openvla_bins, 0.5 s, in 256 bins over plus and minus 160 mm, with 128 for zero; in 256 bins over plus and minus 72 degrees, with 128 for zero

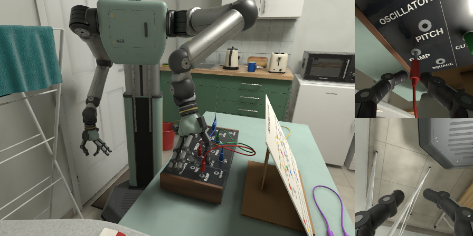R -498 204 1252, -6 97 24, 100 6 2, 25, tips 0 -22 145, 23 102 129, 0 20 147, -23 102 129. L 76 131 670, 26 97 -2, 78 -20 60, 16, tips 0 17 145, 23 -103 129, 0 -16 147, -23 -102 129. Base. Camera 1281, 1 -93 -36

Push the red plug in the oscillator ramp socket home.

128 128 128 128 128 128 51 128 128 128 128 128 128 128 128 128 128 128 128 128 127 127 128 128 128 0 128 116 122 128 129 129 128 147 118 128 131 131 128 128 128
